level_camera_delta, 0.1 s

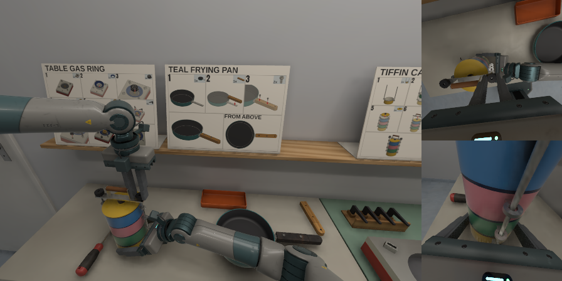R -298 636 419, -84 49 23, 27 0 96, 115. L -225 413 408, 0 100 0, 99 0 -13, 25. Base. Head 5 28. Camera 662, 0 47 88, 100 0 0

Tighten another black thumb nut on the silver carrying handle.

R500500500500500499490 L500500500500568500475 B500500500
